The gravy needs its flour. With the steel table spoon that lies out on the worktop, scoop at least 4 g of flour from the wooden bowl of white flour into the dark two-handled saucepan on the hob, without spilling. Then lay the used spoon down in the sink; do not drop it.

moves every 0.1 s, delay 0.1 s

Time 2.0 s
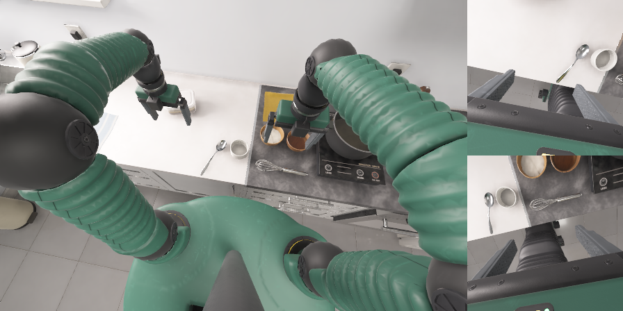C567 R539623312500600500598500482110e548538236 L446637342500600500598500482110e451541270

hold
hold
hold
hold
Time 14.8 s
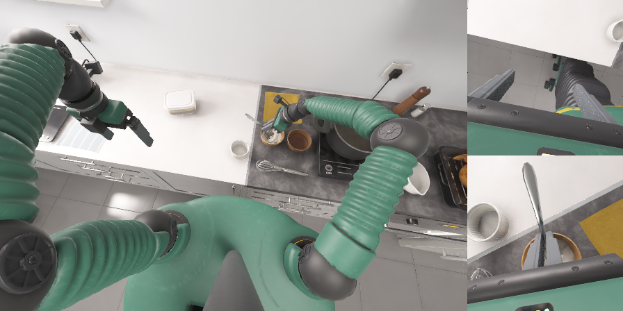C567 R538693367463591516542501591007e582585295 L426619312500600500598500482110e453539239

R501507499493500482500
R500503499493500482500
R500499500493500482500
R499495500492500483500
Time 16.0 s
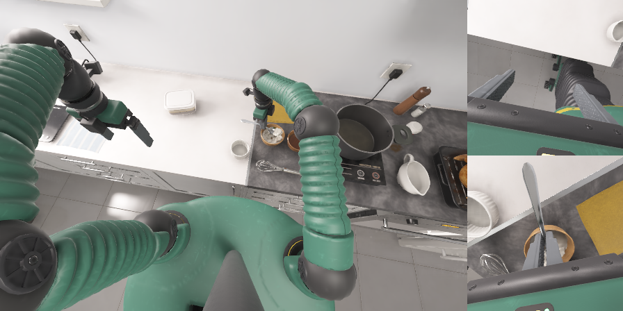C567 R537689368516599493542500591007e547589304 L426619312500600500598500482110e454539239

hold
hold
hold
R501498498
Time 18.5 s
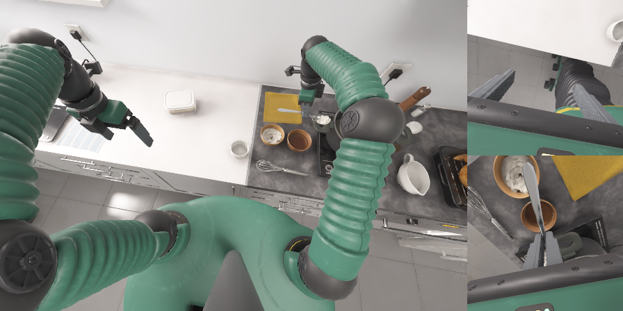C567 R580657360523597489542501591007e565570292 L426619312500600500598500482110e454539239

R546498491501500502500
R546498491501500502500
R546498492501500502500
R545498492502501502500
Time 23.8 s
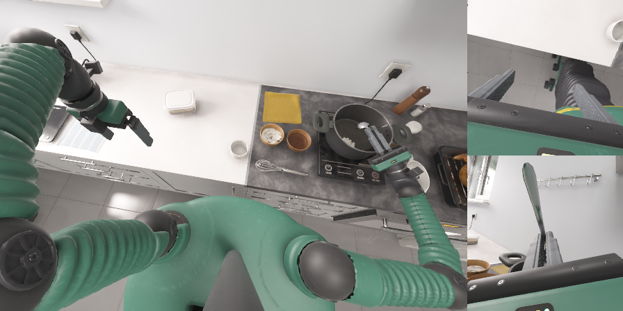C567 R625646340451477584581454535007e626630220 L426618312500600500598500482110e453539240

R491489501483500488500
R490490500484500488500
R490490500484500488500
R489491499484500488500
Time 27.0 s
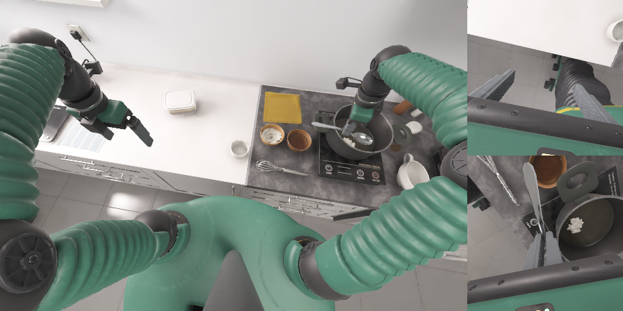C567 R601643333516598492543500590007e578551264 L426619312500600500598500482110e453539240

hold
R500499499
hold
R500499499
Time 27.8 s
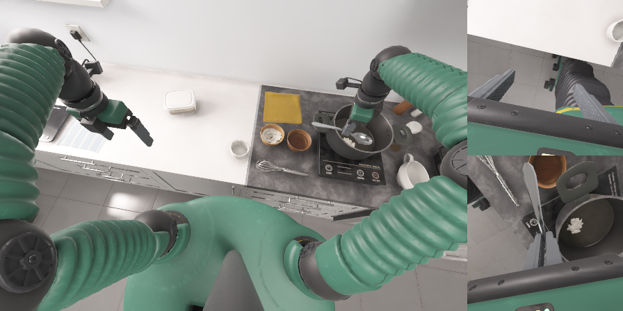C567 R601643333516598492543500590007e578551264 L426619312500600500598500482110e453539239

B493515517
B485528532
B478538544
B475543551
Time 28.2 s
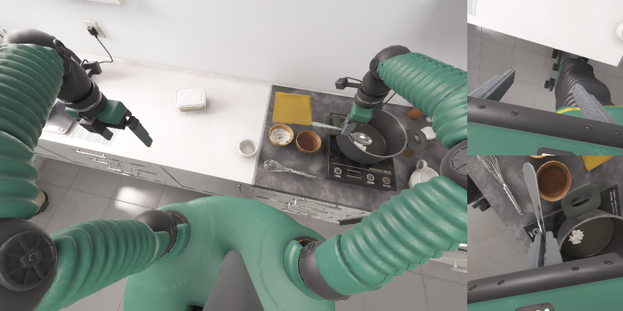C567 R598644333514599492543501591007e572551264 L423618312499600500598501482110e447539240

B476543550
B481535542
B487523529
B494509514
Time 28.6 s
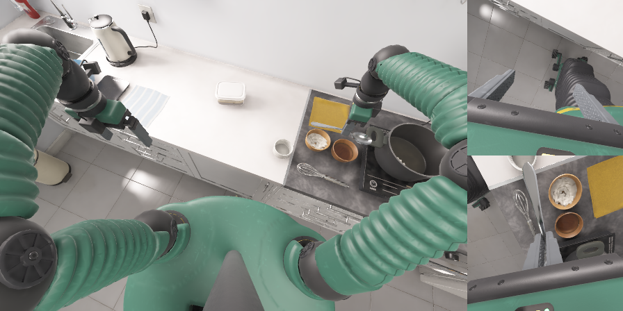C567 R603642333517598492543500590007e584551264 L428620312502600500598498482110e460539239

B500504511
B504509522
B507518536
B508526549
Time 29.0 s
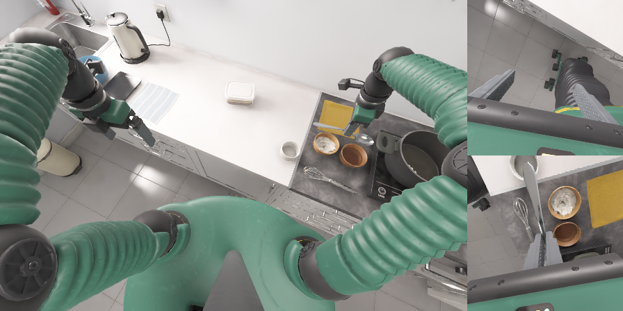C566 R600645333514599493543501590007e573552266 L425617312498600500598502482110e448539241

B509532559
B510535566
B511536570
B510535571
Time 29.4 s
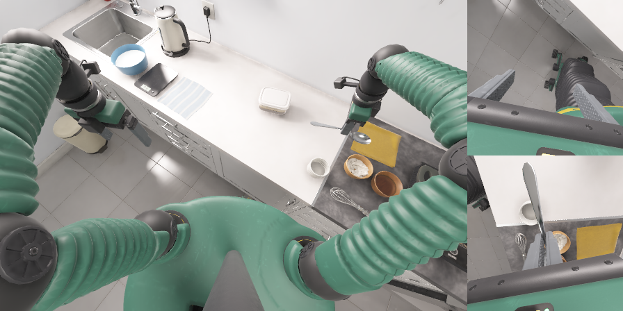C567 R599643333516598492542501591007e578551264 L425619312500600499598499482110e453539240

B509532567
B509528560
B508524551
B506518538
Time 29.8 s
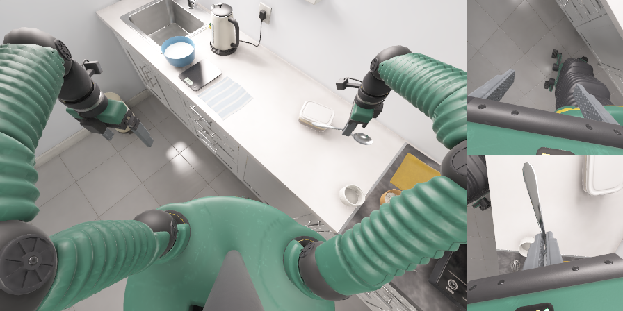C567 R601643332516598492543500590007e579551264 L426619312500600500598500482110e455539239

B503512524
B502505511
B504503510
B509505521
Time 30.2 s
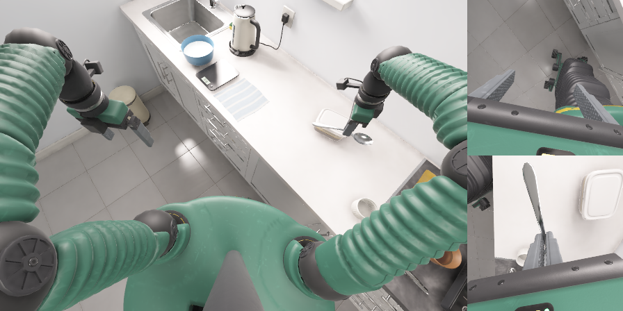C567 R602643333516598492543500591007e580551264 L427619312500600500598500482110e455539239

B514510535
B519514548
B524517558
B527519566
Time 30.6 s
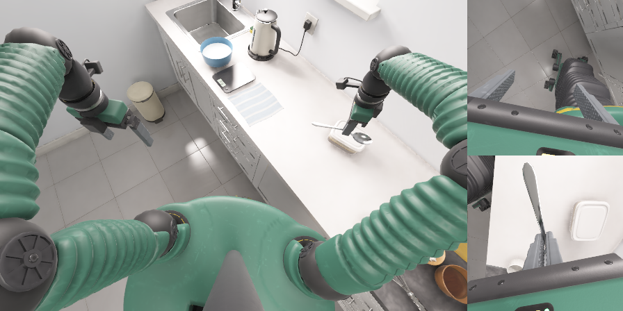C566 R600644333515599492543501590007e576552266 L425618312499600500598501482110e451539241

B528521570
B528521571
B527519569
B525517563
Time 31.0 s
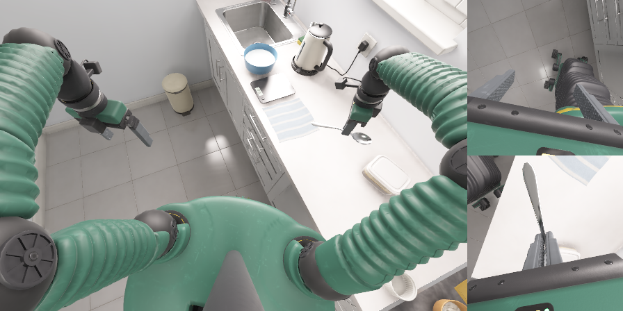C567 R601643333516598492543501591007e578551264 L426619312500600500598500482110e454539239

B522515555
B517512544
B512508530
B507504515
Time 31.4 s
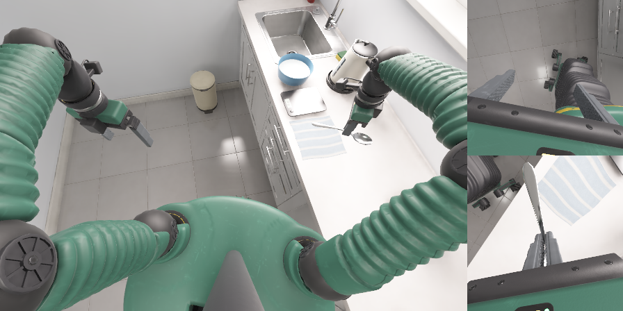C567 R601643332516598492543501590007e579551263 L426619311500600500598500482110e454539238

hold
hold
hold
hold
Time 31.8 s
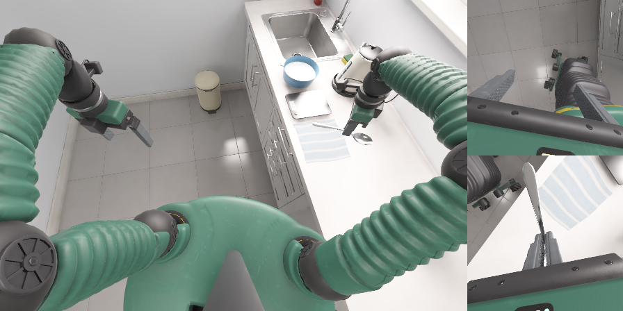C567 R601643333515598492543500590007e578551265 L426618312500600500598500482110e453539240

hold
hold
hold
hold
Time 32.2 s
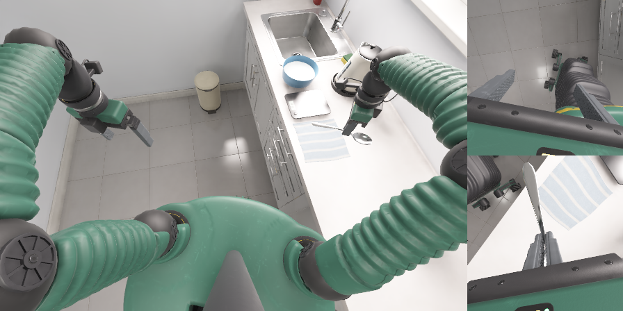C567 R601643333516598492543500591007e578551264 L426619312500600500598500482110e453539239

hold
hold
hold
B503501500
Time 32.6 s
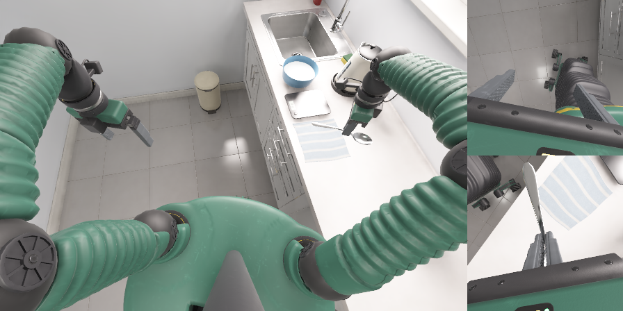C567 R601643333516598492543500591007e578551264 L426619312500600500598500482110e453539240

B507503500
B512504500
B517506500
B522508500
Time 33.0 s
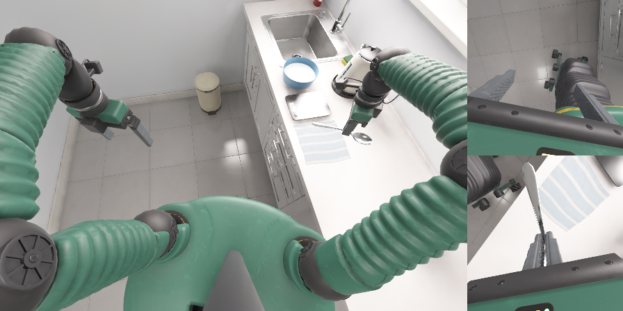C566 R601643333515599493543500591007e578552266 L426618312500600500598500482110e453539241

B527509500
B532510500
B536512500
B540514500
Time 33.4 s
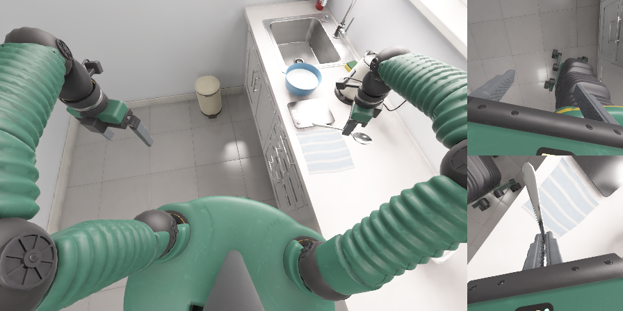C566 R601643333515599492543500591007e578552265 L426618312500600500598500482110e453539240

B544515500
B547516500
B551517500
B554519500
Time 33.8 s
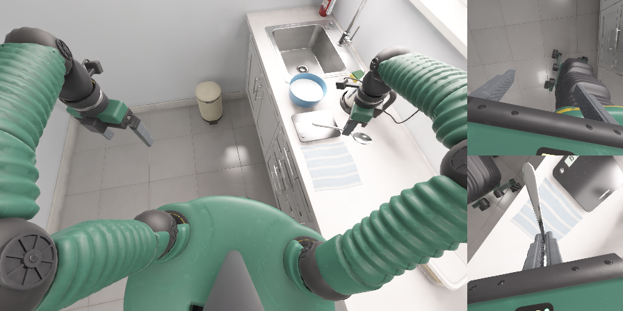C566 R601643333515599492543500591007e578552265 L426618312500600500598500482110e453539240

B557520501
B560520501
B562521500
B564522500
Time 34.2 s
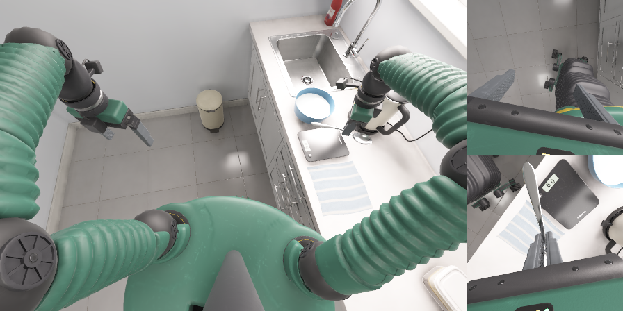C567 R601643333515598492543500591007e578552265 L426618312500600500598500482110e453539240

B566523500
B568523500
B568523500
B569523500
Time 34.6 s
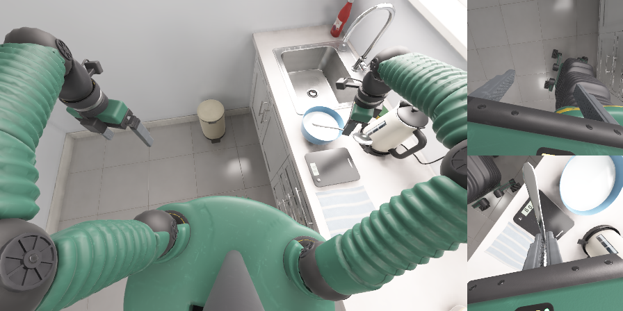C567 R601643333516598492543500591007e578551265 L426619312500600500598500482110e453539240

B569524500
B569524500
B569524500
B569523501
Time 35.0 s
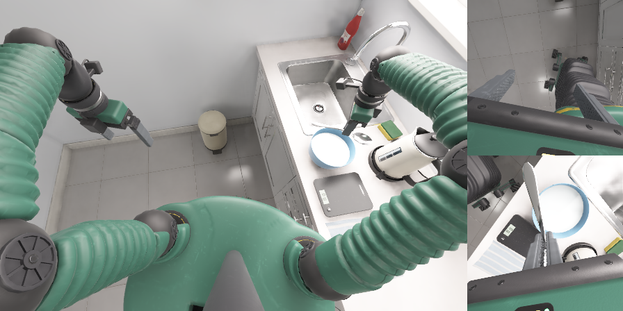C567 R601643333515598492543500591007e578551264 L426618312500600500598500482110e453539240

B567523501
B566522500
B564522500
B562521500
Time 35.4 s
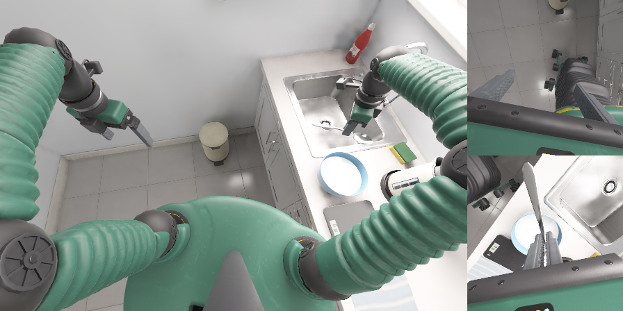C567 R601643333516598492543500591007e578551264 L426619312500600500598500482110e453539239

B559520500
B557519500
B554518500
B550517500
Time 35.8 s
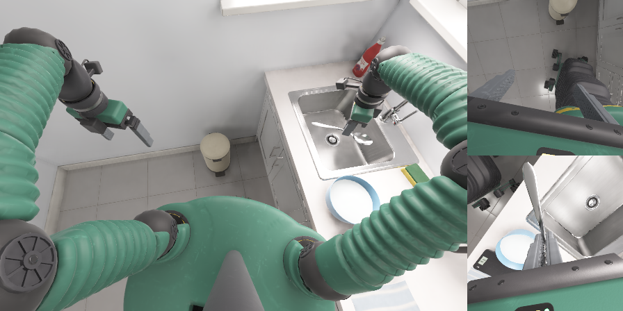C567 R601643332516598492543500590007e578551264 L426619312500600500598500482110e454539239

B547516500
B543515500
B539514500
B535512500
